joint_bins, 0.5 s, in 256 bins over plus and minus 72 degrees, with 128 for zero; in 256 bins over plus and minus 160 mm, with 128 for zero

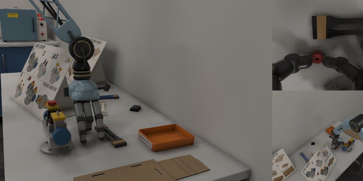R joints -17 49 -6 95 0 36 80, 761 139 17, 2 -7 -100, 39 -92 8, 17, tips 0 -22 158, 30 94 176, 0 19 161, -30 94 176. Torso joints 503. Base. Camera 883 -764 399, 6 96 -26, 100 -6 2

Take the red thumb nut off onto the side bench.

128 128 128 128 128 128 128 36 128 121 130 128 130 127 128 139 132 128 129 127 128 128 128 128
